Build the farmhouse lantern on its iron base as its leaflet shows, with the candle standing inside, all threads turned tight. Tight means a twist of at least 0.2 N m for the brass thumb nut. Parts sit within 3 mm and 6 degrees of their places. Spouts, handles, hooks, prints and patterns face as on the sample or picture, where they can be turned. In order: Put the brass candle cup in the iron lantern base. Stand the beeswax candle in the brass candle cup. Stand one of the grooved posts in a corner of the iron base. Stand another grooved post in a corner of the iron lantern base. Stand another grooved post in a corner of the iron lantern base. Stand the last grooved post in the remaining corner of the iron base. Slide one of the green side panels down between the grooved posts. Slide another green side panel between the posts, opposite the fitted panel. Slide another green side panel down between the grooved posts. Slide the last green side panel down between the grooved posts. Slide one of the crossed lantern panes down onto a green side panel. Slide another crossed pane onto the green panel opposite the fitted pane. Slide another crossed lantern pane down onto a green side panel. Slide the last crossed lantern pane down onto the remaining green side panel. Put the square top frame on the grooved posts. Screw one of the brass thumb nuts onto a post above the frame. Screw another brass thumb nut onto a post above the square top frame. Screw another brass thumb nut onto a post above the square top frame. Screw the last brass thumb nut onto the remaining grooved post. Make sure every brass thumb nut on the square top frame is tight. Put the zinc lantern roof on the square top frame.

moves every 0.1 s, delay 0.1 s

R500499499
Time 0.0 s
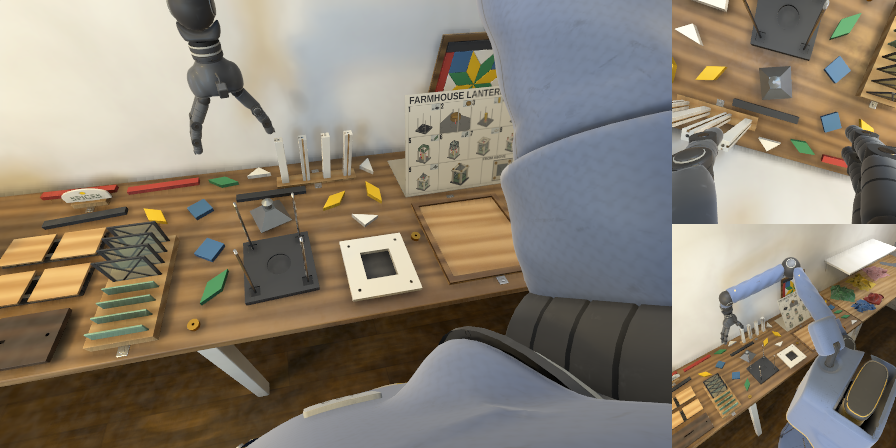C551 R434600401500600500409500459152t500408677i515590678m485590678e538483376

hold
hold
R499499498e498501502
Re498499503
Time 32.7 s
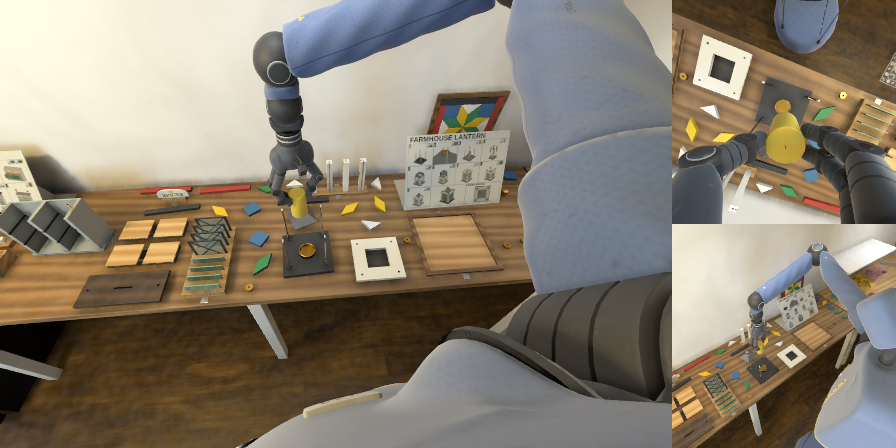C551 R471641390499600500408499461040t500468676i515530678m485531678e572516387

R501516500500512500500
R502529501500515500500
R502538501501514500500e496527506
R501539500501510500500e494524505
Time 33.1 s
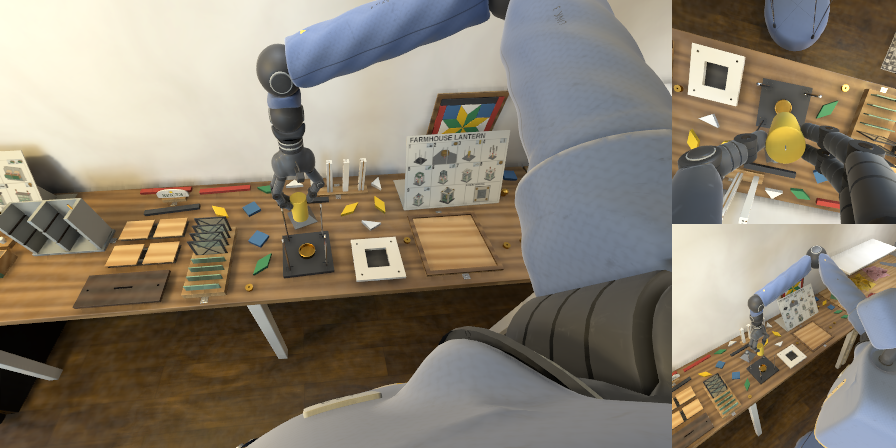C551 R472648391500600500403499475040t500468676i515530678m485531678e572522389

R500535499500505500500
R500532498500502500500
R500529498
R500528498
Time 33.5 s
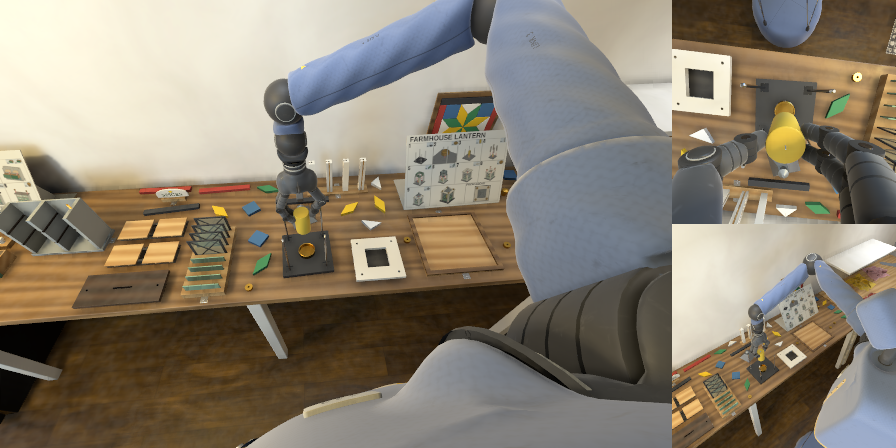C551 R472663391500600499401500485040t500468676i515530678m485531678e569532391

R500528499e496519503
R500528499e493518502
R499528498e496518502
R500525498
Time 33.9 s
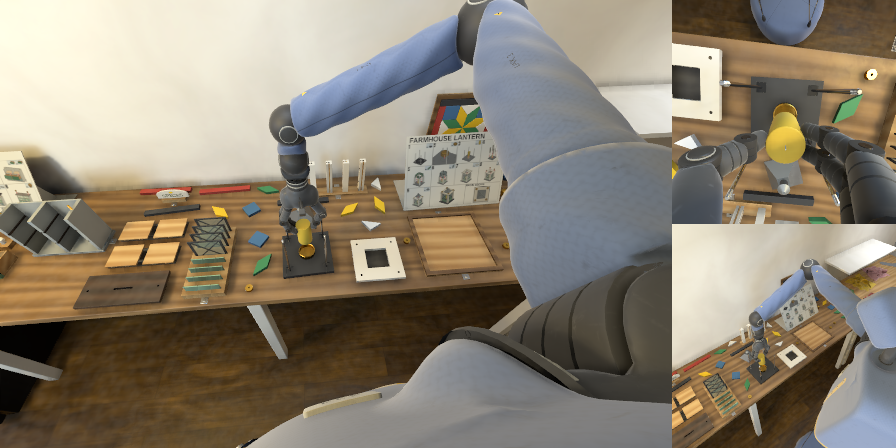C551 R472678391500600500401500485040t500468676i515530678m485531678e566540392

R500518499
R501511498
R500502499
hold
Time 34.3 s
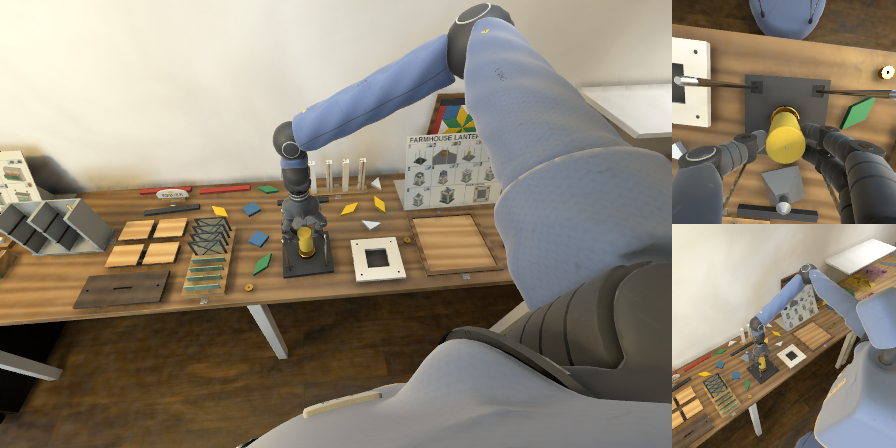C551 R472688391500600500401500485040t500468676i515530678m485531678e565547393

hold
hold
hold
R499498499
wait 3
R499499498
R499502498
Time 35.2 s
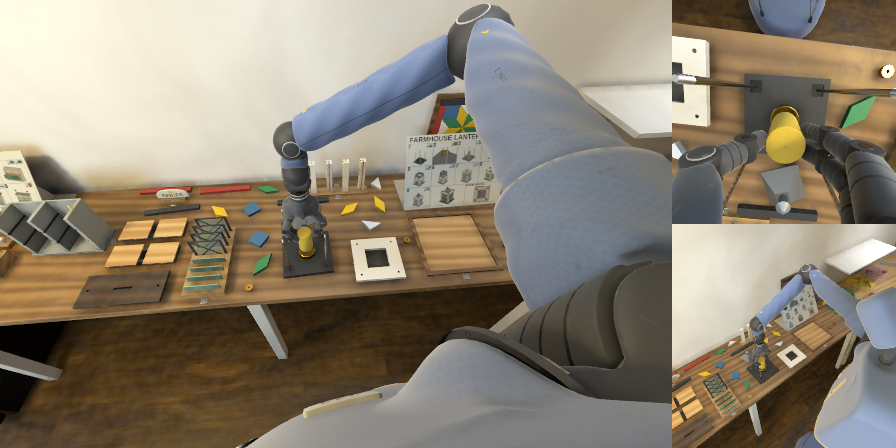C551 R472688391500600500401500485040t500468676i515530678m485531678e565547393

R500503497
R500504497501500500500
R500504498
R500504498
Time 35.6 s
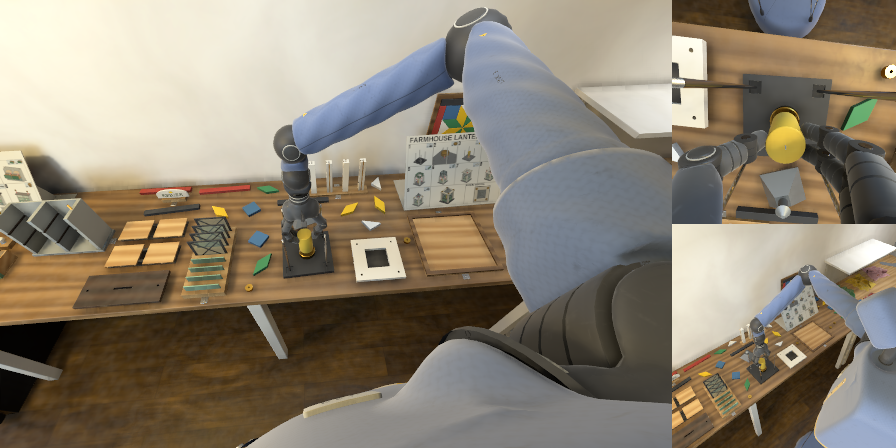C551 R472690390500600500401500485040t500468676i515530678m485531678e565548393

R499504498
R499504498
R499503498
R500503499
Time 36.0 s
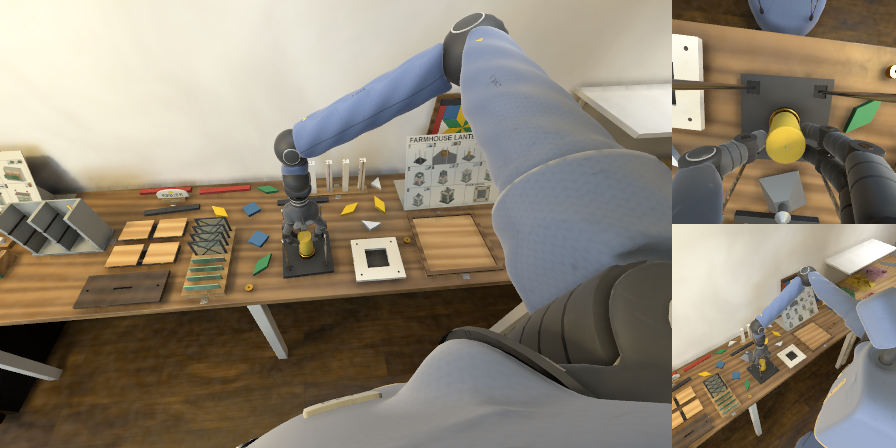C551 R472693390500600500401500485040t500468676i515530678m485531678e564550393

R500502499
hold
hold
R499501498
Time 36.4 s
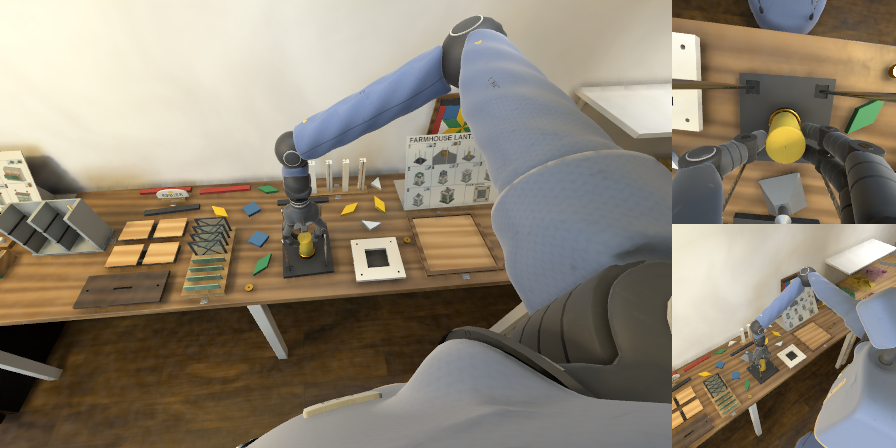C551 R472694390500600501401500485040t500468676i515530678m485531678e564551393

R499504498
R500505498
R500504499e497502501
hold
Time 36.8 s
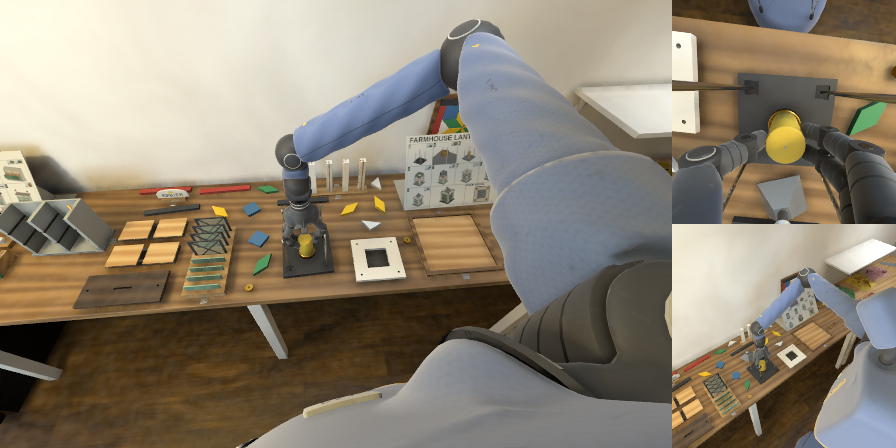C551 R472696390500600500401500485040t500468676i515530678m485531678e564552393

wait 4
R499499498t500505499i500496499m500496499
Rt500501500i500499500m500499500
Rt500499500i500502500m500502500
Rt500497500i500503500m500503500
R500500499t500496500i500504500m500504500
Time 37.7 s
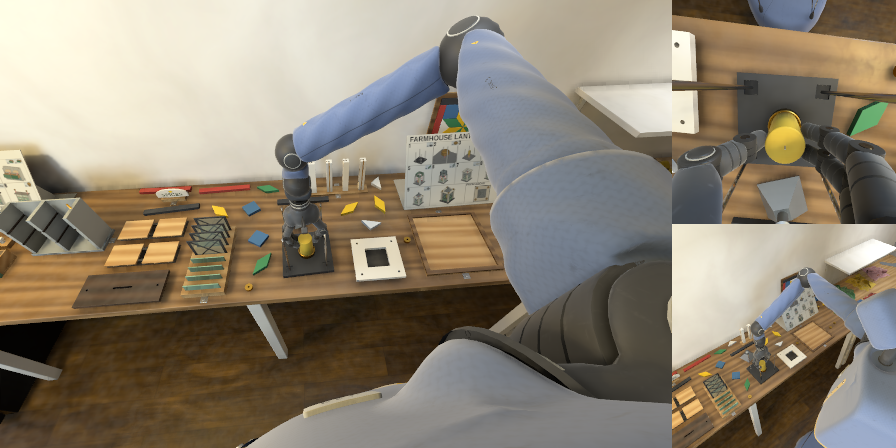C551 R472696390500600501401500485042t500467676i515530678m485532678e563551393

Rt500493500i500507500m500506500
Rt500495500
hold
Ri500502500
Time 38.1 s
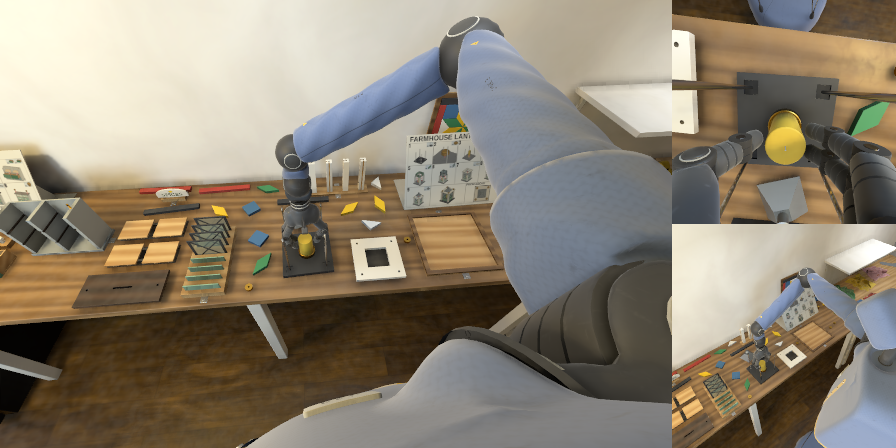C551 R472696390500600501401500485055t500460676i515537678m485538678e563551393

Rt500499500
R499492499m500501500
R499481499500501500500
R499467498500504500500
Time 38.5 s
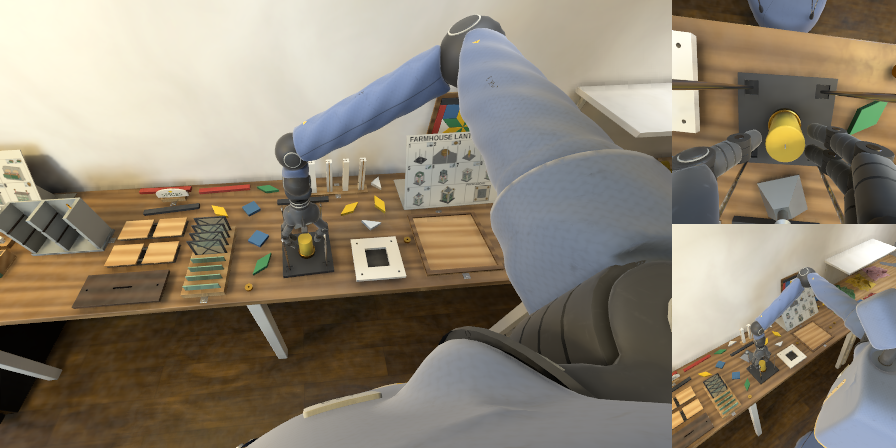C551 R472695390500600501401500485057t500459676i515539678m485539678e563551393

R500454498500510500500e510476498
R500446499500515500500e510472497
R499442499500518500500e510470496
R499447507499520499500
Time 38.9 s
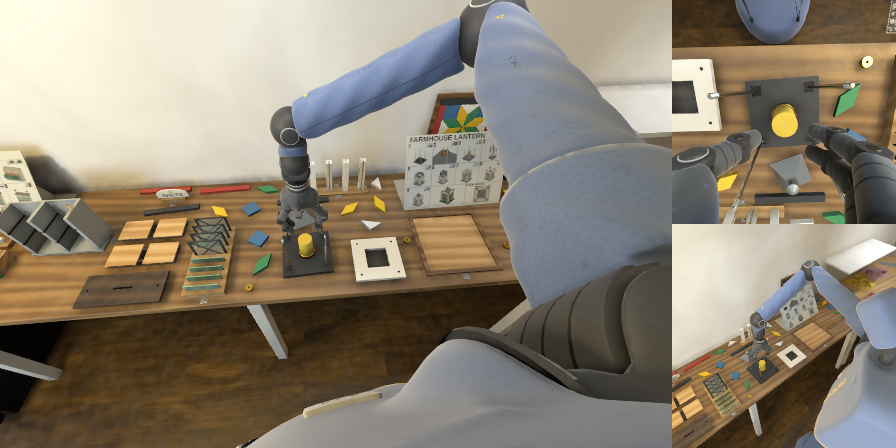C551 R472674390499600501400499503058t500459676i515539678m485539678e568541392

R500458522499521499500
R501475538499522499500
R501489551500521500500
R501497557500520500500e496503501
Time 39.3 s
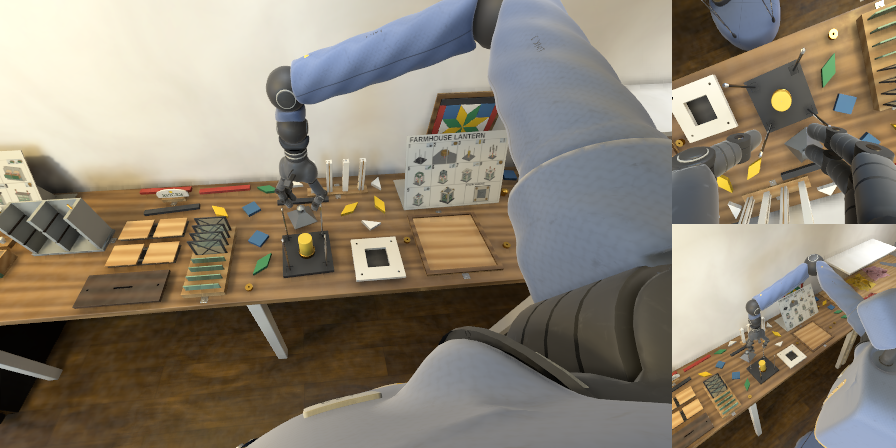C551 R472659403500600500406500534058t500459676i515539678m485539678e572533391

R501499558501520500500
R501498558501520499500
R502499557501520499500e485508503
R502500558502520500500e479510504
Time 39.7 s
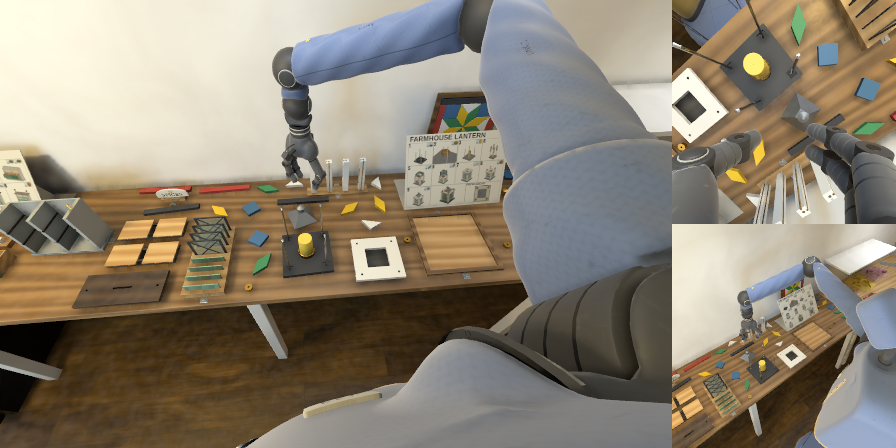C551 R473659429500600499421501561058t500459676i515539678m485539678e568534391

R502502558502520500500e475513504
R503504557501520500500e472514503
R502504555502519500500
R501505551502517500500
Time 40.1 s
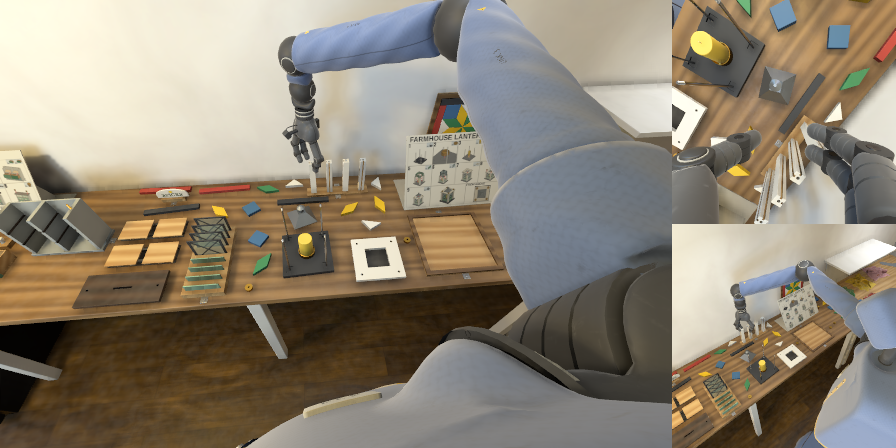C551 R474660455500600499443501582058t500459676i515539678m485539678e558538392

R501507545502516500500
R501511533502512499500
R500516516
R500514504502501500500
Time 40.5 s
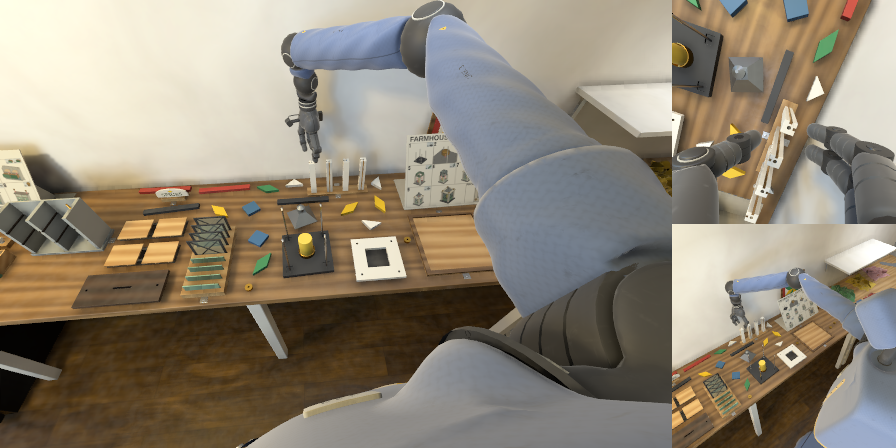C551 R475664471500600499461501592058t500459676i515539678m485539678e544546393

hold
R500499498501500500500
R499498498
hold
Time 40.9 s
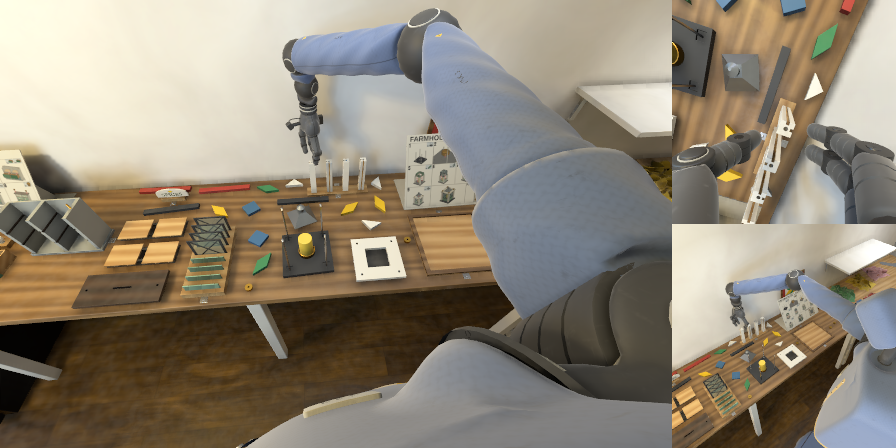C551 R474668473500600500462500592058t500459676i515539678m485539678e543549393

hold
hold
R496506497t500505500i500495500m500496500
R493515496
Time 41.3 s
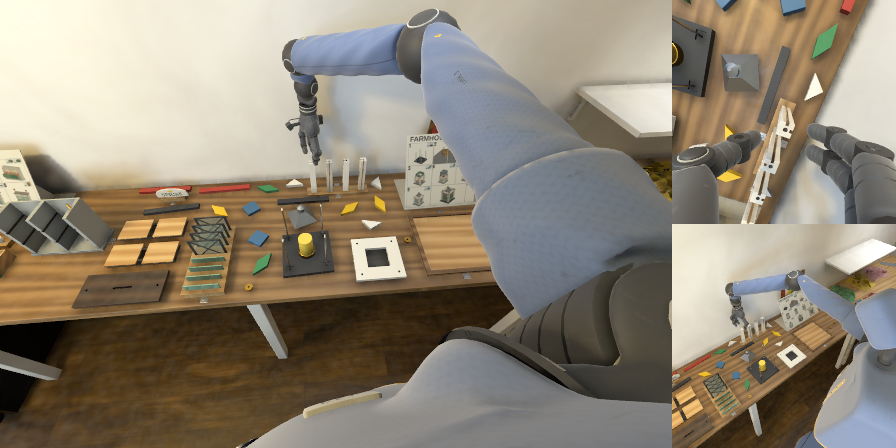C551 R474668473500600500462500592057t500459676i515539678m485539678e543549393

R494525496t500505500m500496500e482519499
R498532498t500501500i500499500m500499500e483521497
R499533499t500505499i500497500m500496500e483525498
R500532498t500501500i500499500m500499500
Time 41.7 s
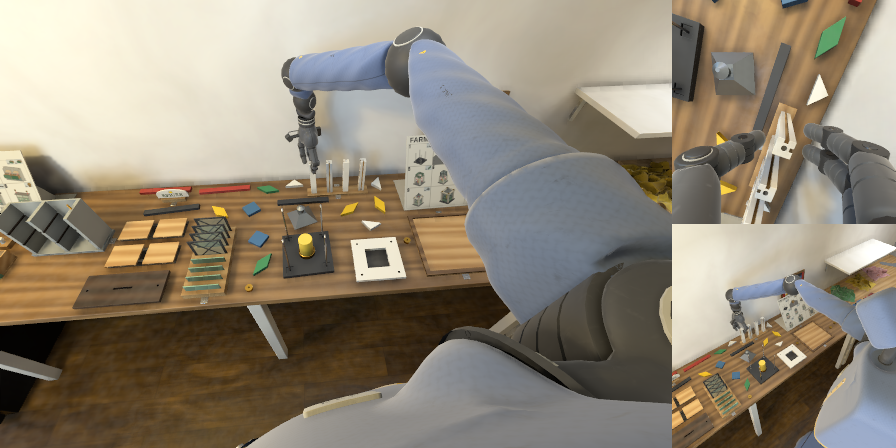C551 R473682473500600500462501592048t500464676i515535678m485536678e538555393

R500525498t500505499i500497499m500497499
R500517497t500499500i500500501m500500501
R500507498t500498501i500501501m500500501
hold
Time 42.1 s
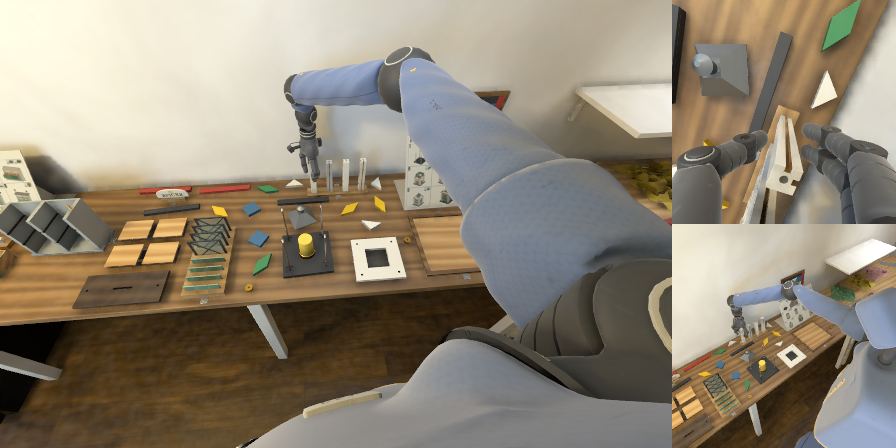C551 R473692472500600500462500592044t500467676i515533678m485534678e535563392

hold
hold
hold
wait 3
R500498497t500506500i500494500m500494500
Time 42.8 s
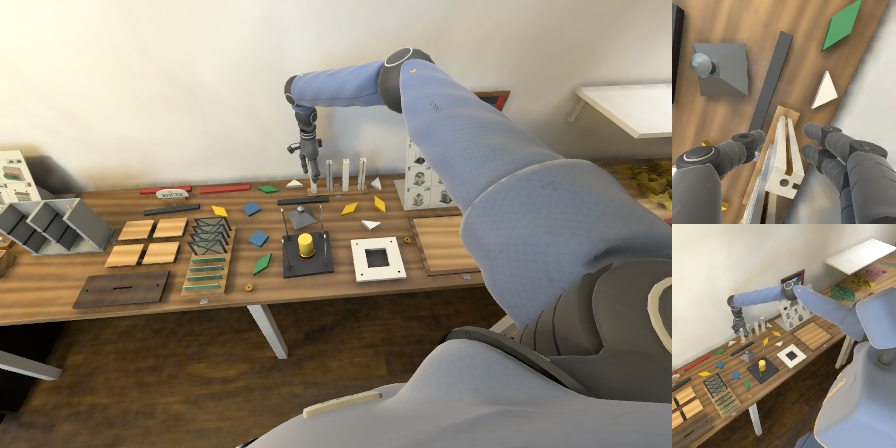C551 R473692473500600500462500592046t500465677i515534678m485534678e536564392

hold
Rt500506500i500494500m500494500
Rt500506500i500494500m500494500
Rt500506500i500494500m500494500
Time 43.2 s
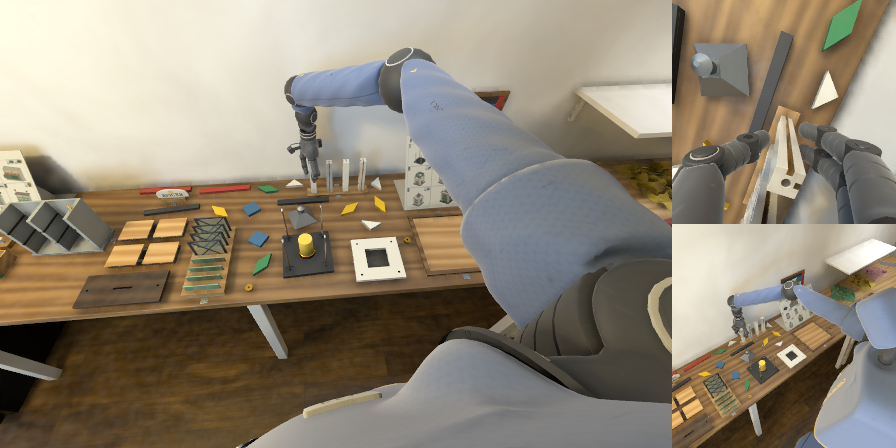C551 R473692472500600500462500592035t500471677i515528678m485528678e536564392

Rt500506500i500494500m500494500
Rt500506500i500494500m500494500
Rt500506500i500494500m500494500
Rt500506500i500494500m500494500
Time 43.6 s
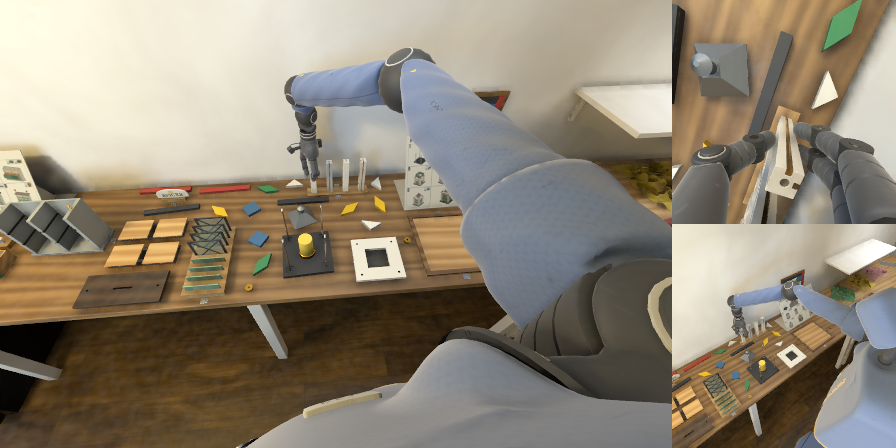C551 R473692472500600500462500592019t500479677i515520679m485521679e536564392

Rt500500499i500494499m500499499
Rt500499499i500494500
Ri500494500
Ri500495500
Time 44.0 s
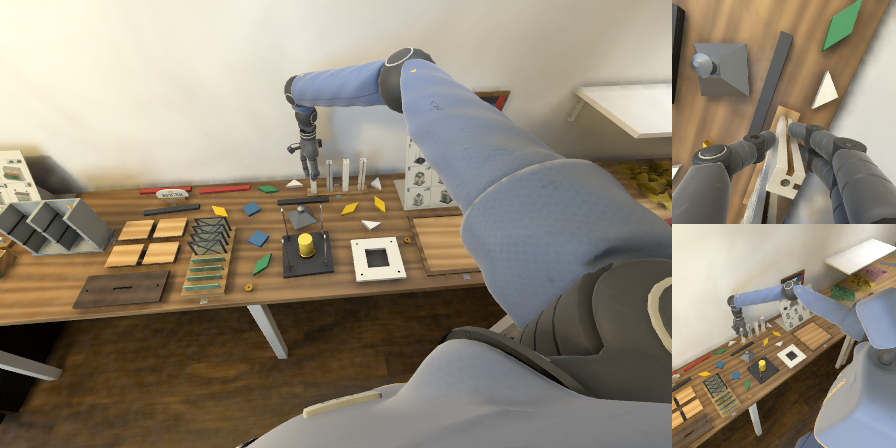C551 R473692472500600500462500592016t500478677i515513678m485520679e536564392

Ri500497500
Rt500508497i500495497m500494498
Rt500514495i500492496m500489497
R500492498t500512496m500490497
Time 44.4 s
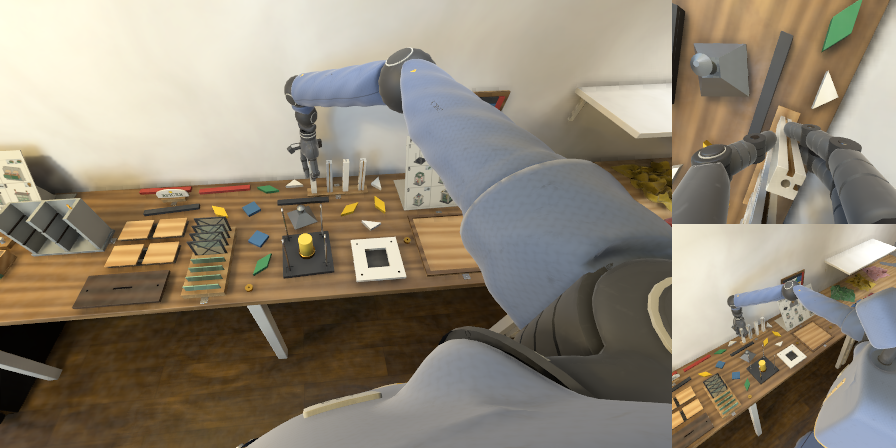C551 R473692472500600500462500592011t500480676i515508677m485520678e536564392

R500482498t500511496m500488496
R500470498500497500500t500511496m500486495
R499461498500492500500t500512495i500495498m500485495
R500454498500487499500e497473501
